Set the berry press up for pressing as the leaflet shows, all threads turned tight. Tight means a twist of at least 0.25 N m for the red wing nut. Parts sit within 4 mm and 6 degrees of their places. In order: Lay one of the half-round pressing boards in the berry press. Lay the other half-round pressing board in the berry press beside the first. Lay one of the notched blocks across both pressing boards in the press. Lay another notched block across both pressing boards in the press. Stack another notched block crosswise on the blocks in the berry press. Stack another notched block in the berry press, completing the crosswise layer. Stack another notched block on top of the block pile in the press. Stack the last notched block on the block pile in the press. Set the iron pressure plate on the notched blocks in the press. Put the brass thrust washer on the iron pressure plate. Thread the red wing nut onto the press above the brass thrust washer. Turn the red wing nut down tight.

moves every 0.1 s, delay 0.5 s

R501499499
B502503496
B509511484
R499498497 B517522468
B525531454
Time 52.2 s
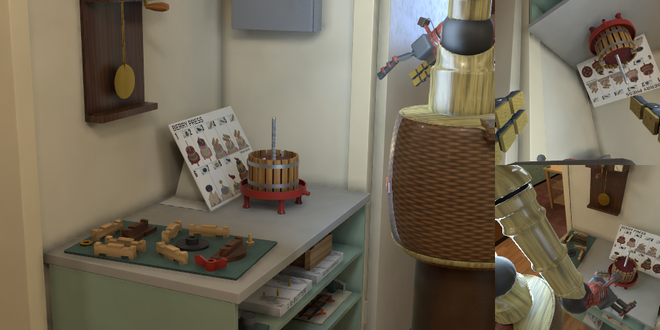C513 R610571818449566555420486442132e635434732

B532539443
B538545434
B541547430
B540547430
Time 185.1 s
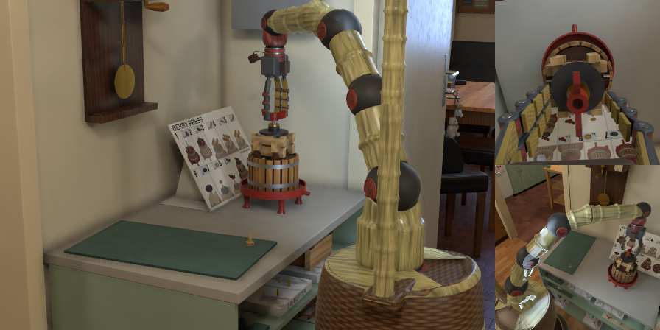C513 R521602849500600500450500414076e560533752

R520497513501482501500
R523498501501482501500
R521497487501482500500
R514497477501481500500
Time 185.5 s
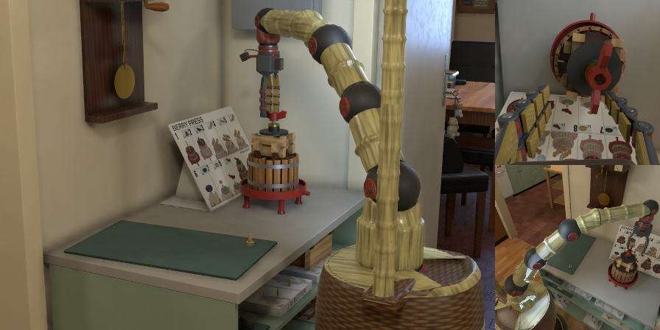C513 R517602862501600499473499404077e555548766

R503497470501482500500
R491499468500482500500
R478499472500482499500
R469499480500482499500
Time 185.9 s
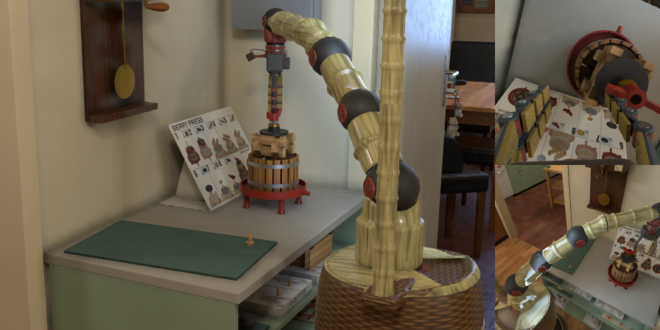C513 R525602866500600499500499400076e559546766

R462499492499482500500
R464499503499482500500
R473500514499483501500
R484499521500483501500
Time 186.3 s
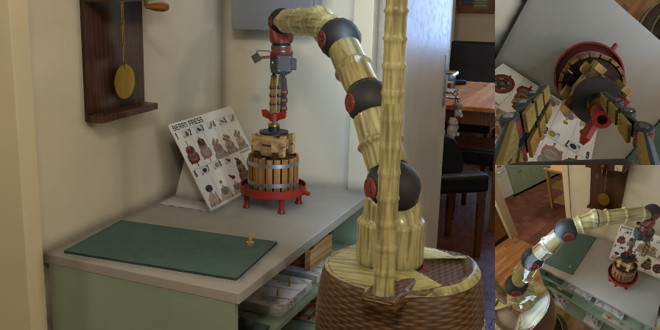C513 R525602855500600500527500404075e560535755

R497498523500482501500
R508498520500482500500
R519498511501482500500
R525498500501482500500
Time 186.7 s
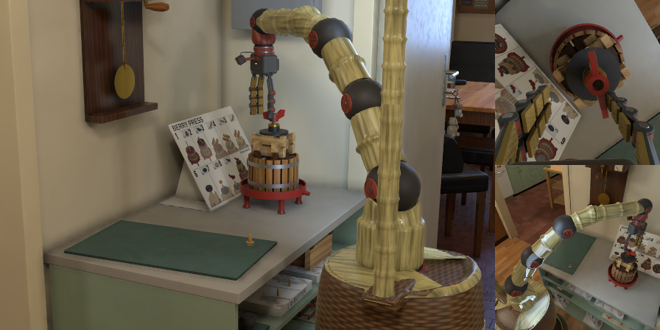C513 R510602853501600500552499415077e552542759

R526496486501482501500
R521498475500482500500
R511498467500482500500
R499499463500482500500
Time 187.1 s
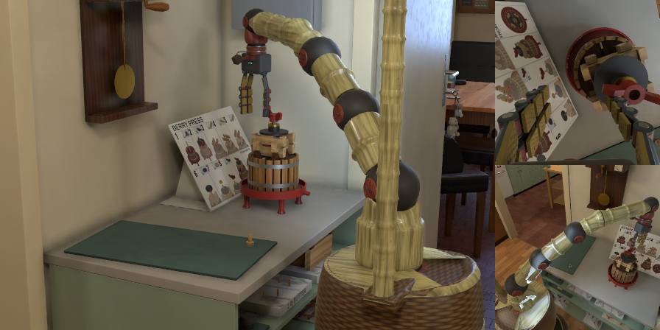C513 R509603863501600499573499432076e551551767

R486498464500483500500
R476498470499483499500
R471498482499483499500
R470500495499482500500
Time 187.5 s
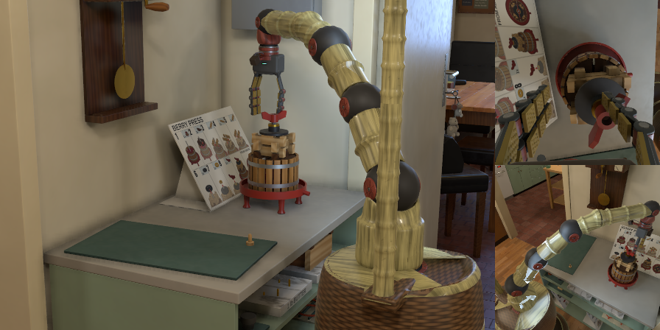C513 R519603856500600500589500454075e558537756

R475499507500482501500
R483499516500482501500
R497499520500483501500
R509499520500482501500
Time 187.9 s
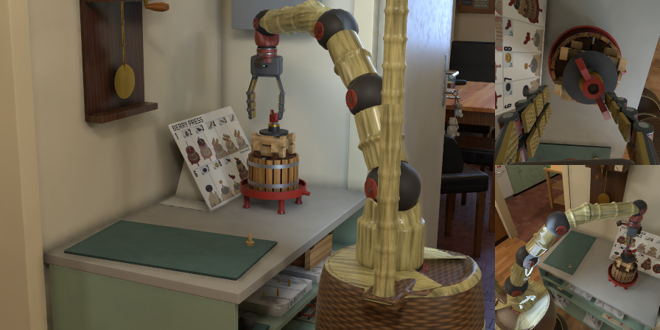C513 R512602843500600500598500479076e556532748

R522498513500482500500
R529497504501482500500
R532498490501482501500
R530498478500482500500
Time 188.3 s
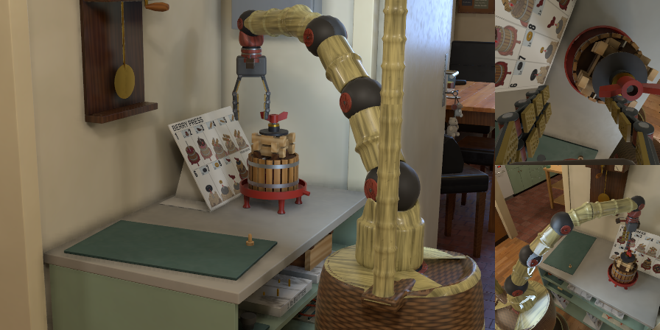C513 R503603847501600499600499506076e551539755

R522497468500483499500
R511497463500483499500
R498497464500482500500
R487499469499482500500
